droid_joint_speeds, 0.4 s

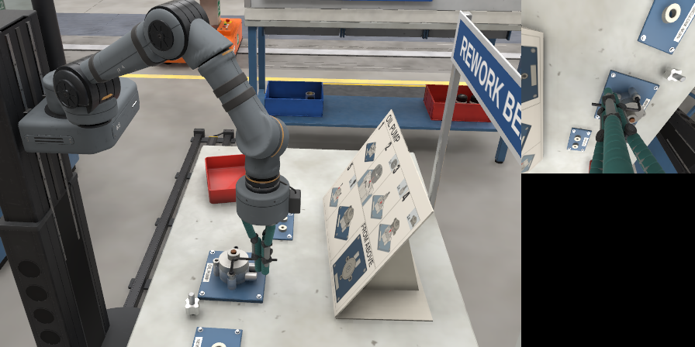R joints 55 -31 52 92 -11 42 -7, 527 -301 72, 0 0 -100, -48 -88 0, 2. Torso joints 867. Camera 600 -1120 794, -8 85 -52, 100 9 -1

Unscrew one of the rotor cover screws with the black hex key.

[0.09, -0.38, -0.37, 0.98, 0.17, -0.70, 0.68, 1.00, 0.000]
